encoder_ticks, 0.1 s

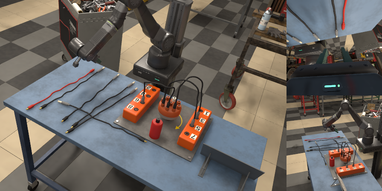R joints 23 51 79 -15 94 -10, 391 -271 136, -73 2 -69, -9 -99 7, 46. Torso joints 500. Base. Camera 1569 529 1028, -73 -29 -62, -46 88 14
2306,2633,2943,1872,3121,1931,46,500,0,0,2048

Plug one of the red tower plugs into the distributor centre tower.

2353,2686,2938,1830,3087,1871,46,500,0,0,2048
